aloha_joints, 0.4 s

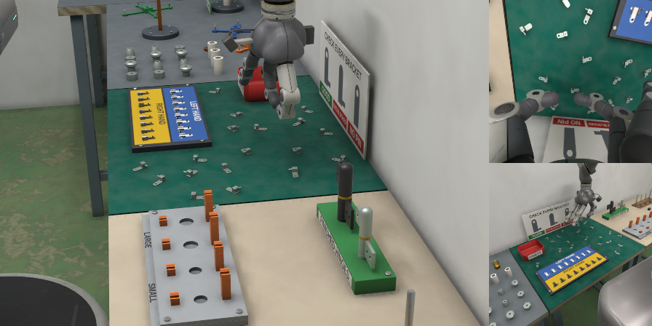R joints 23 49 9 80 -23 62 -130, 677 -182 883, -1 3 -100, -18 98 3, 23, tips 0 -30 157, 30 125 157, 0 16 160, -30 125 157. Torso joints 758. Camera 521 -1571 1446, 6 90 -43, 100 -8 -2
[0.398, 0.847, 0.152, 1.399, -0.394, 1.076, -2.278, 0.15, 0.000, -0.030, 0.157, 0.030, 0.125, 0.157, 0.000, 0.016, 0.160, -0.030, 0.125, 0.157, 0.758]

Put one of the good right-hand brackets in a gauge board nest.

[0.398, 0.847, 0.152, 1.398, -0.395, 1.077, -2.278, 0.10, 0.000, -0.025, 0.157, 0.030, 0.120, 0.161, 0.000, 0.012, 0.158, -0.030, 0.120, 0.161, 0.758]
